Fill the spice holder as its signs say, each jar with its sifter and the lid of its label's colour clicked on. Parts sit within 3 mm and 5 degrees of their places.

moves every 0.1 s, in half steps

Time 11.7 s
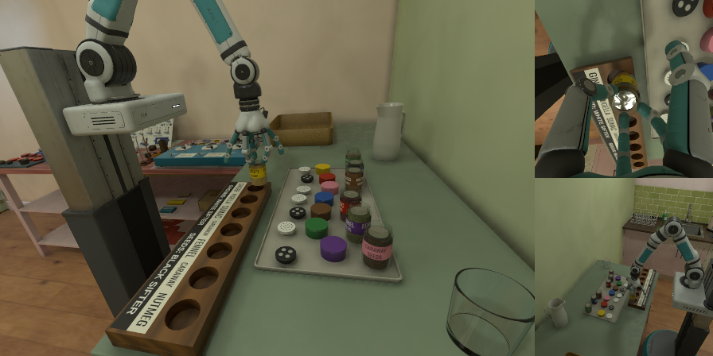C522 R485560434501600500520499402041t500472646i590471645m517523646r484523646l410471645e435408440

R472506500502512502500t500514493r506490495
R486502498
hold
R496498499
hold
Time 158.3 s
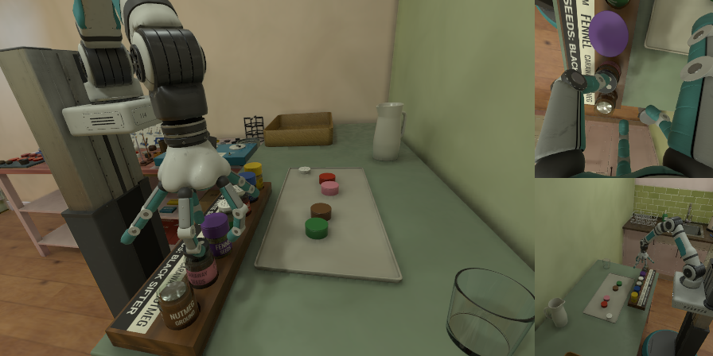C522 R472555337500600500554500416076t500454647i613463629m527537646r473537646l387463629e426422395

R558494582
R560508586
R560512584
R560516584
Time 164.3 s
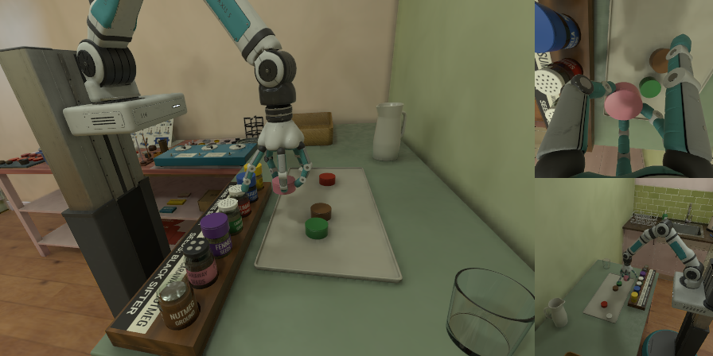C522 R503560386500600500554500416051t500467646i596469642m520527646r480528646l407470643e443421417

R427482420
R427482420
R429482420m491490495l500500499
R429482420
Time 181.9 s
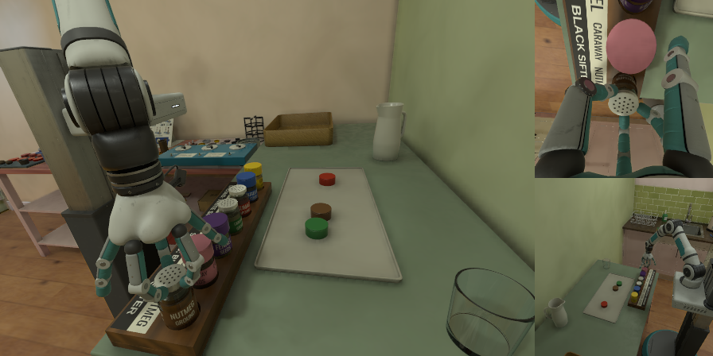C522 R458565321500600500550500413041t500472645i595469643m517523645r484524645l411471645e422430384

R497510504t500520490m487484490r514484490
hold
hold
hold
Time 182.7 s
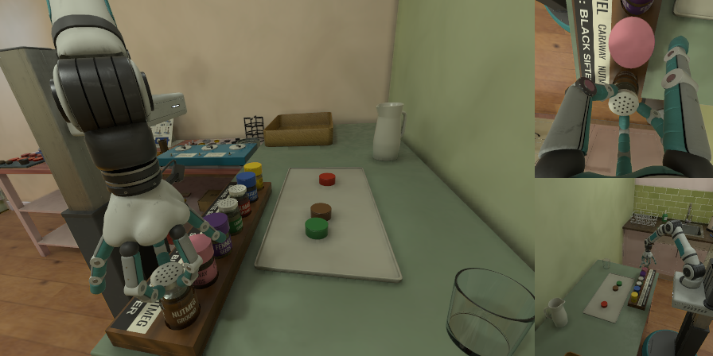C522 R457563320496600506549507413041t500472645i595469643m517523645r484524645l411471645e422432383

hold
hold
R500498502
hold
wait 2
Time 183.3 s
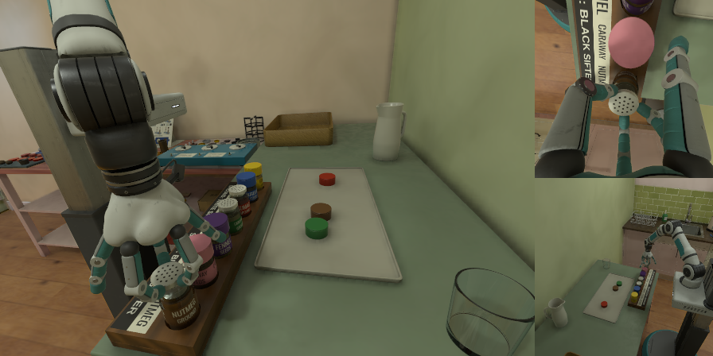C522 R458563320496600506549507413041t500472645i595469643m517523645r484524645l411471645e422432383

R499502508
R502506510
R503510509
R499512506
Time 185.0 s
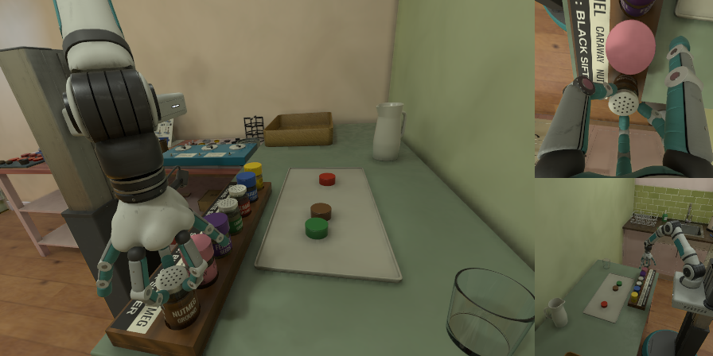C522 R458565321496600506549507413045t500470645i595469643m518525645r482525646l411471645e423433382

R501472494489500492500t500491501i508497494m505507501r495506501l489497494
R506474485491500495500t500489501i511496492m506510501r493509501l485495491
R512484474i508497494l486495491
R519496467i512496490l488496491
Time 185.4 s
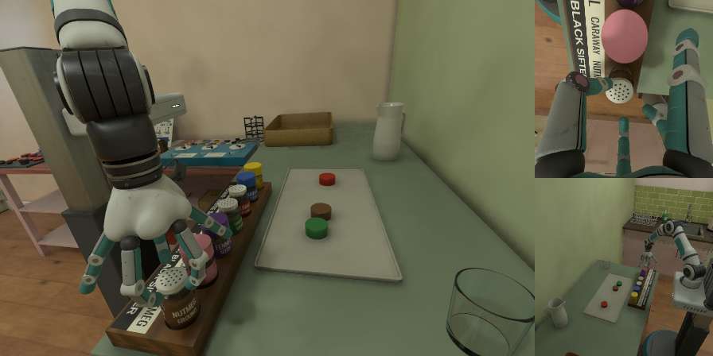C522 R460561318500600500549500413065t500459646i603466637m524533646r476533646l396466637e422431384

R519500467t500498500l492498493
R514504478m501501500
R506508489i503499497l497499497
R500520498l498499498
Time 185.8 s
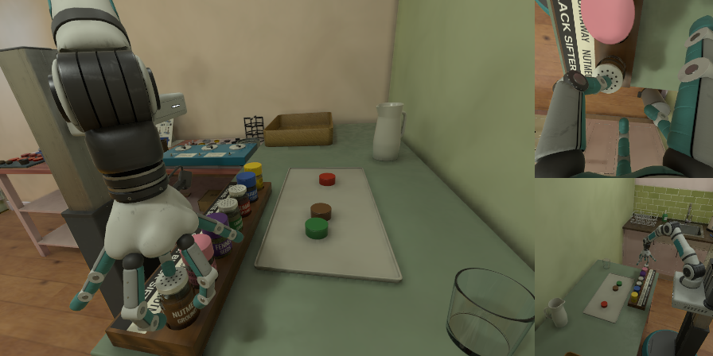C522 R463563312499600501549501413070t500457646i611464630m525535646r475535647l391465633e424436381

R498528500
R497542504i501500499l496499496
R498554502
R500552500496500497500t500498503
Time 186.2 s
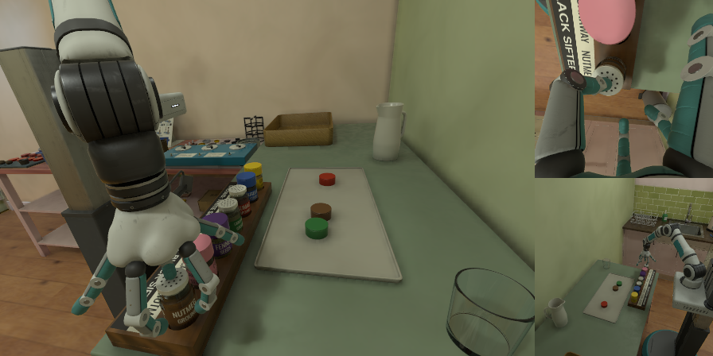C522 R463564312498600503549503413069t500459643i612464629m525535646r475535647l391465633e425439379

R500550500l498499498
Rt500497505
Rt500496506
R500544500t500493506m502502500r498502500l496499496
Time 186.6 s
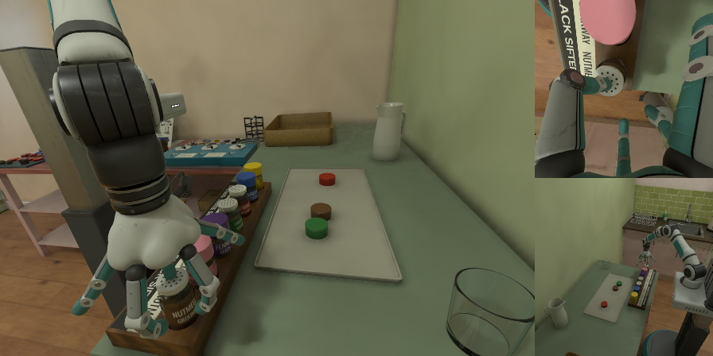C522 R463565312497600505549505413068t500459644i613464629m525535646r475535647l391465633e425440378

R500520500t500492506
R500496500t500491506
R498484502t500491504m500501500
R497478506t500493502
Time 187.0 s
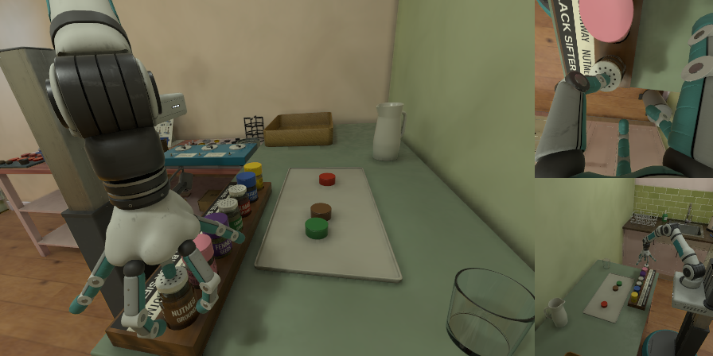C522 R463563312498600503549503413077t500452650i613464629m527537646r473536647l391465632e424437380

R498470510t500499499
R505466517t500504497
R519468535
R532472557
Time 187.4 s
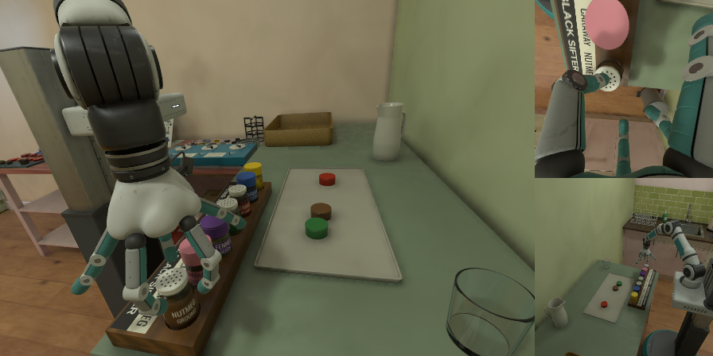C522 R465557315500600500549500413076t500453647i613464629m526537646r473537647l391465632e424431384

R543482577t500501499
R549494588
R553502593
R550506595
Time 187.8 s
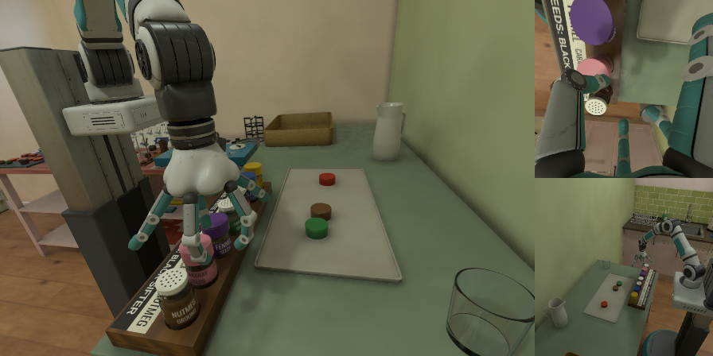C522 R476555333500600500549500413075t500454646i613464629m526537646r473537647l391465632e428425393

R551508593
R553508593
R553508593
R551508593
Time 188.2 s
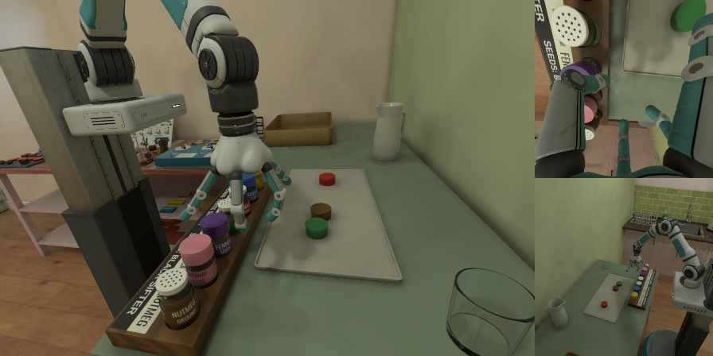C522 R486557351499600500549500413075t500454646i613464629m526537646r473537647l391465632e434423402

R551508591
R551508591
R553508591
R553508591
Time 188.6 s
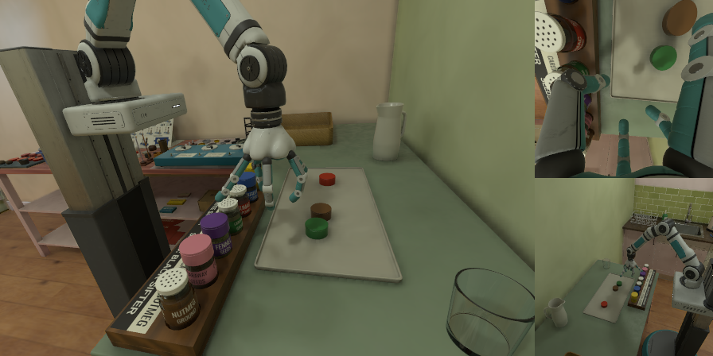C522 R498559370499600500549500413075t500454646i613464629m526537646r473537647l391465632e441422411

R551508593
R551508591
R551508591
R551508591
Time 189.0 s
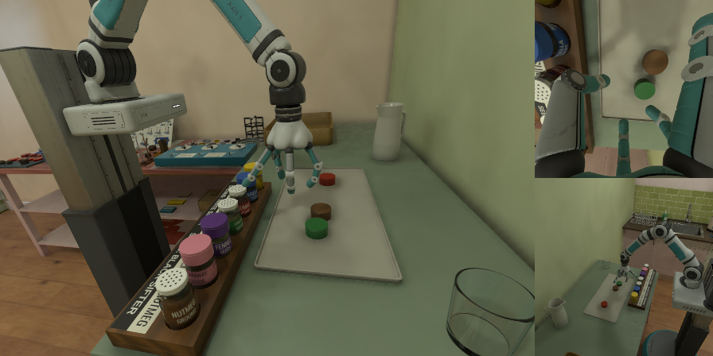C522 R512561393499600500549500413075t500454646i613464629m526537646r473537647l391465632e447424420

R551508591
R553506591
R551508591
R551508589
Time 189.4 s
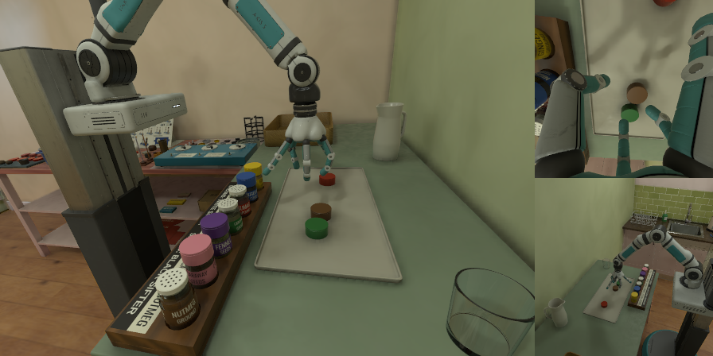C522 R524563413499600500549500413075t500454646i613464629m526537646r473537647l391465632e454428430

R551508589
R551508589
R551510591
R551514589
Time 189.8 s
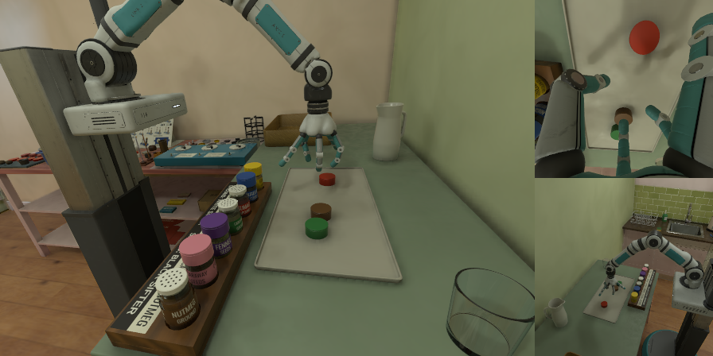C522 R535566432499600500549500413075t500454646i613464629m526537646r473537647l391465632e460434440

R548526584
R543540575
R532552555
R519556535
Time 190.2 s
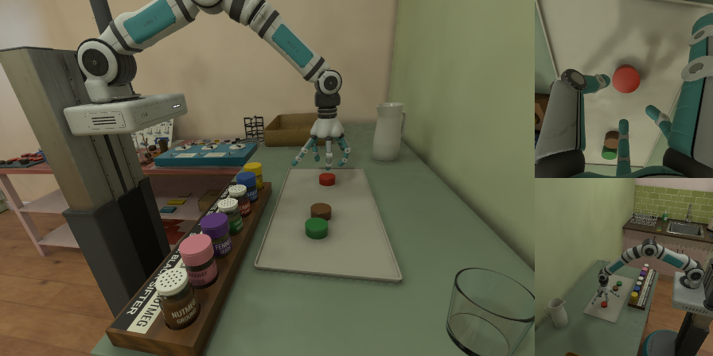C522 R545574449499600500549500413075t500454646i613464629m526537646r473537647l391465632e467446448

R508544515
R501526504
R498510498
hold
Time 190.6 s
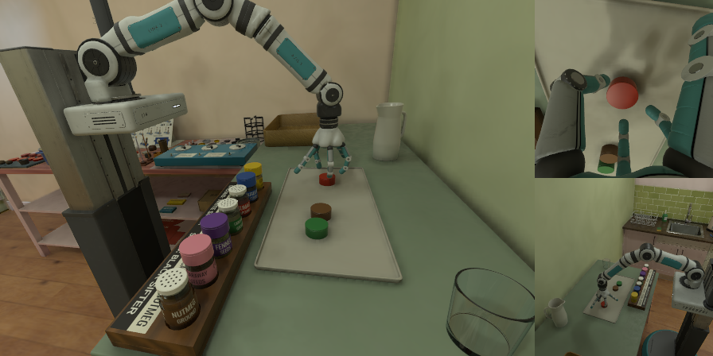C522 R547581451500600500549500413075t500454646i613464629m526537646r473537647l391465632e469452449

hold
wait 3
R496498497
R497498495
hold
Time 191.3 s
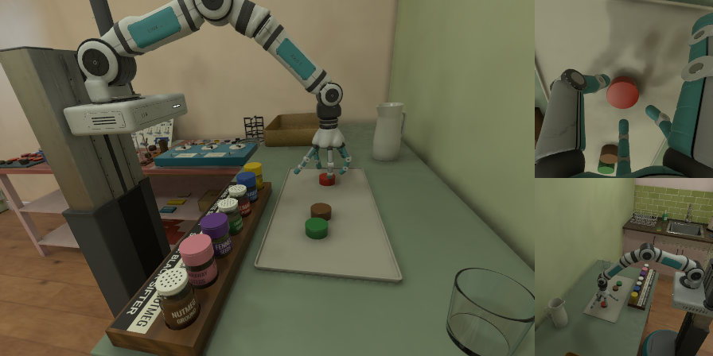C522 R546581451500600500549500413075t500454646i613464629m526537646r473537647l391465632e469452449

R499498496
hold
hold
R496518499t500501500m500499500r501499500
R496536499t500504500m498496500r503496500
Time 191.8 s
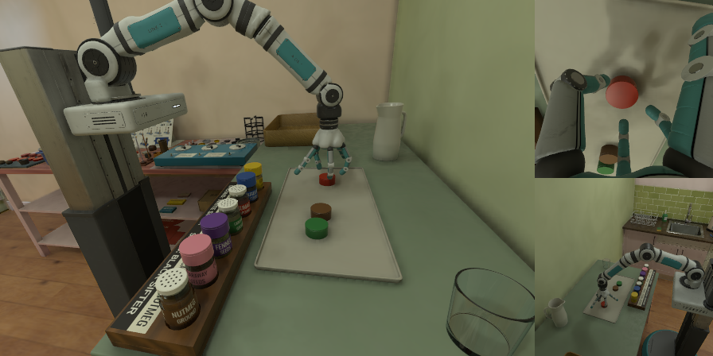C522 R546583450500600500549500413075t500455646i613464629m527537646r473536647l391465632e469453448

R496534499t500508500m495493500r505493500
R498518500t500510500m494492500r506492500
Rt500503499m498498499r502498499
Rt500512496i496501503m493491497r507491497l499499499
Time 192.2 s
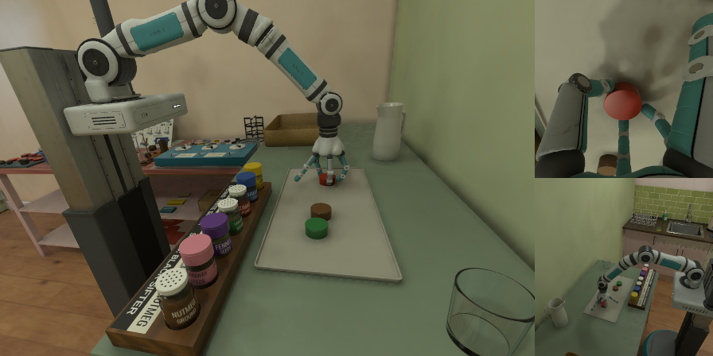C522 R546588451500600500549500413058t500463646i613464629m522530646r478530647l391465632e471457449

Rt500522490i494502505m488484492r512483492l501500501
R498498498t500528486i494502505m485479489r516478488l504501503
Rt500526487i494502505l506502505
R496496497i494502505m486481490r515480489l506502505
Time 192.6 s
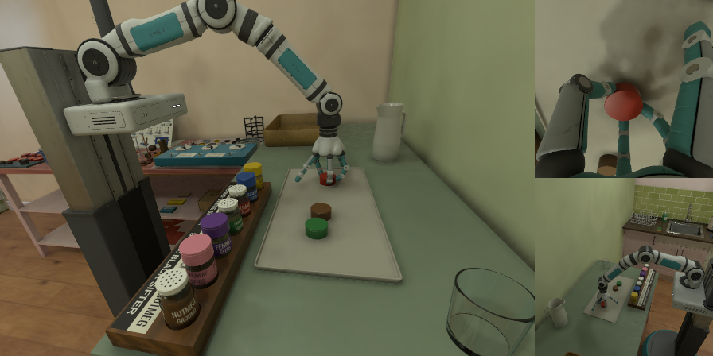C522 R546588451500600500549500413050t500468645i606466635m520527645r480527645l394466636e471457449

R496484497t500524488i494502504m486482490l506502505
R496466497t500523489i494502504m487483491r514481490l504501503
R493442495i493502504
R484422487i493502504
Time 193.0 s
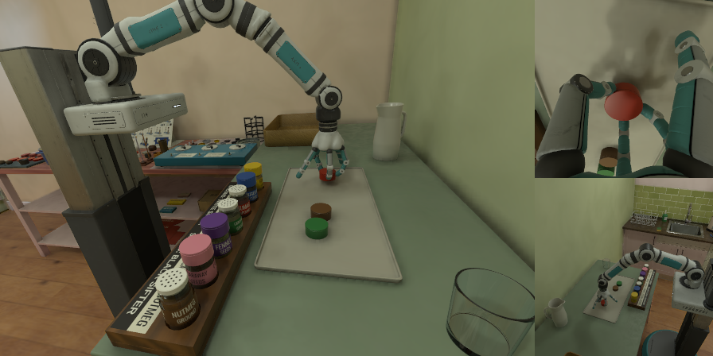C522 R546582450500600500549500413051t500467645i599468640m520527645r480527645l400467640e469451448

R469410475t500522489i493502504
R453412464500498500500i495502503
R435428452i495502503m487484492r513482491
R422448442500496500500
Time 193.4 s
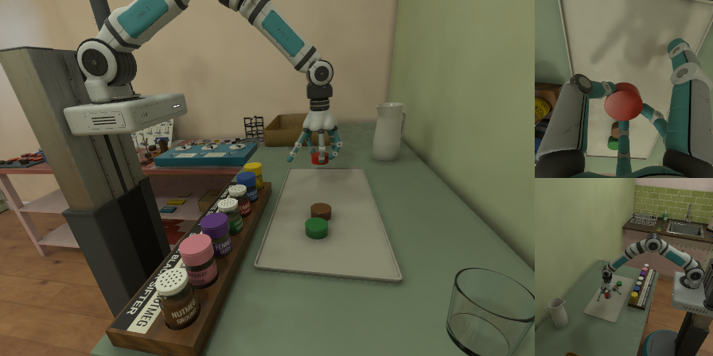C522 R536564443501600500550500414051t500467645i592471644m520527645r480527646l400467640e460433445

R415468434
R411480432500496502500
R409484432
R409484432500496502500
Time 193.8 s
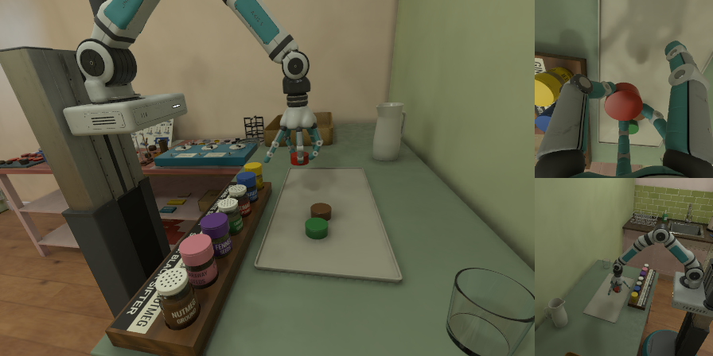C522 R518559429500600500553500415051t500468645i589471645m519527645r480527646l400467640e449420438

R409486432
R411486432500498500500t500521490
R411486434500496500500
R409486433
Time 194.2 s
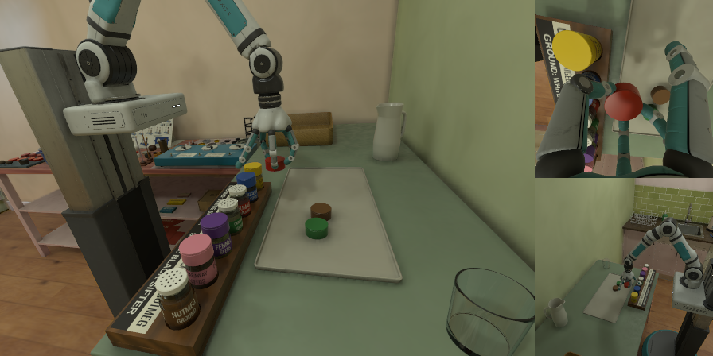C522 R498556415501600501555500416051t500467645i589471645m519527645r480527646l400467640e438412431

R409488432498496502500
R413492432
R424500442500498502500
R438508454500498502500
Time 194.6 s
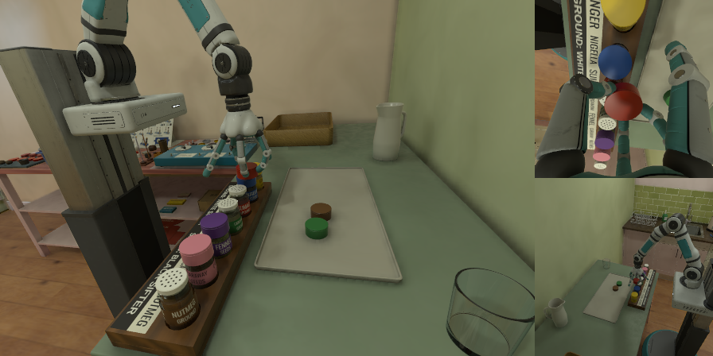C522 R480555401500600500557500418051t500467645i589471645m519527645r480527646l400467640e429407425

R460514472
R480516487
R491512495
hold
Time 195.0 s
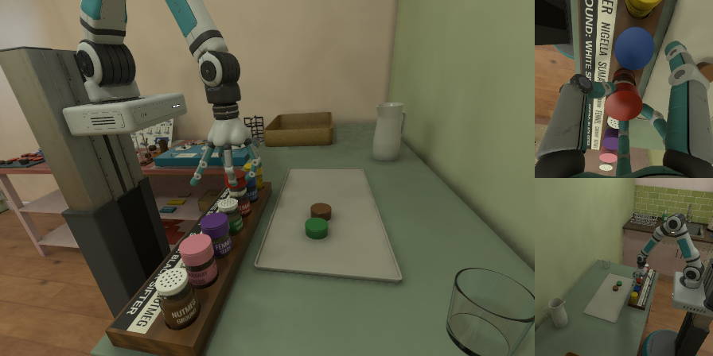C522 R475558397500600500557500418051t500467645i589471645m519527645r480527646l400467640e428408422

R498498500
hold
hold
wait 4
R500500502
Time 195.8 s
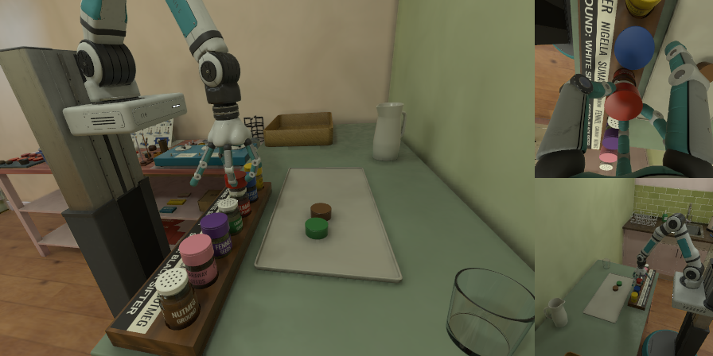C522 R475558397500600500557500418051t500467645i589471645m519527645r480527646l400467640e429408422

hold
Rt500521491m487485492r514483491
hold
hold
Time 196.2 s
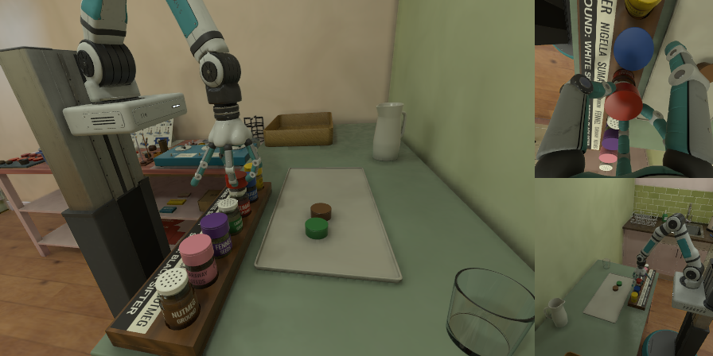C522 R475558397500600500557500418051t500467645i589471645m519527645r480527646l400467640e429408423

R496506499500498498500
R496514497t500520491m487486492
R496518499r514484491
R498518500t500519491
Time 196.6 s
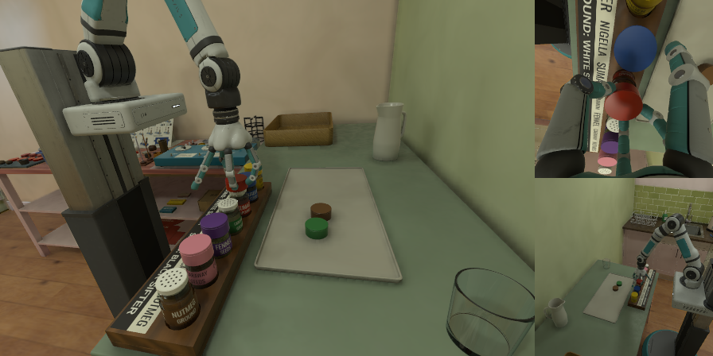C522 R475561397500600500558500419051t500467645i589471645m519527645r480527646l400467640e430409421

R498522500m488486493r513484492
R498526500
R498520500
R498512500
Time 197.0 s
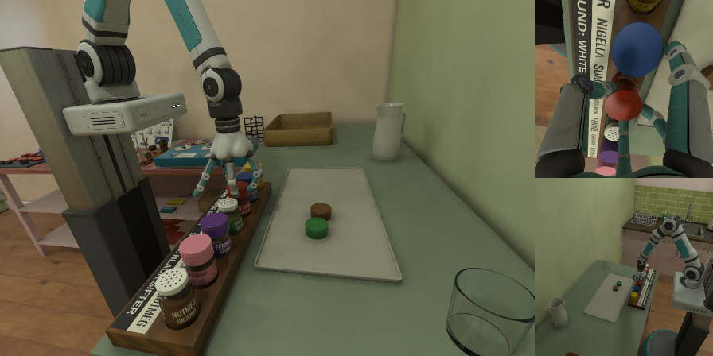C522 R475566397500600500558500419051t500467645i589471645m519527645r480528646l400467640e434412419

hold
hold
hold
Rt500509497m494493497r507492497
R498498502t500500501m500499500r500499500
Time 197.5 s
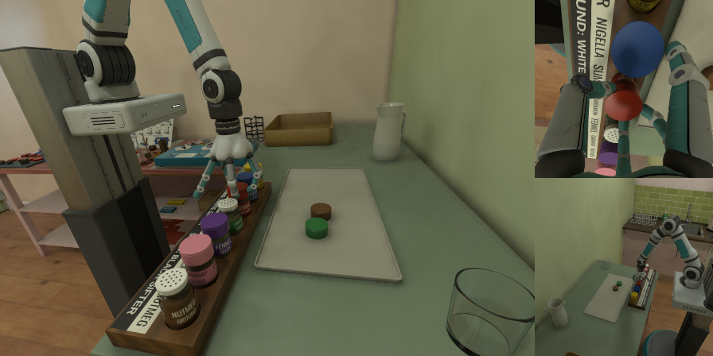C522 R475566397500600500558500419051t500467645i589471645m519528645r480528646l400467640e434413419

Rt500499500m500501500r500501500
Rm500501500r500501500
R496498499t500500499m500501500
R498492500t500499500m501501500r500501500
R501476496t500495500i502499499m503504500r498504500l499500499
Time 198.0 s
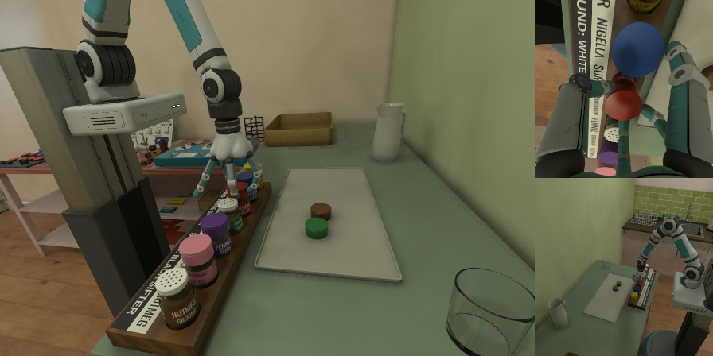C522 R475566397500600500558500419056t500465646i589471645m520530646r478530646l400467640e434412420

R503464490t500490500i512496493m506507500r494508499l494498495
R511470479t500491501i513496492m506507501r495507500l495498496
R519484470t500494501i513496492l488496490
R524496465i511496492
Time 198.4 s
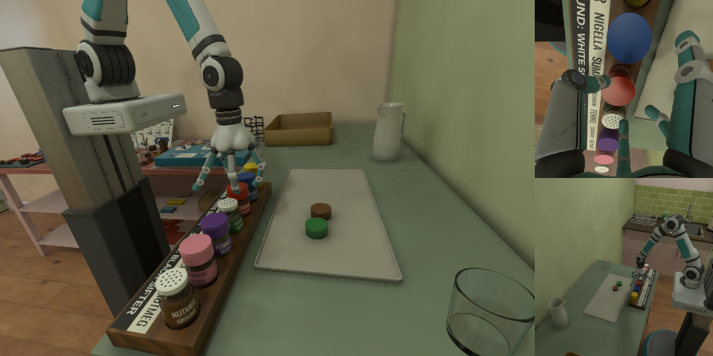C522 R477560393500600500558500419074t500455646i602467638m526537647r473537646l397466637e431411420

R524500465i509497493l492498493
R516504474t500499500i507497494l493498494
R506510485l496499496
R501518494
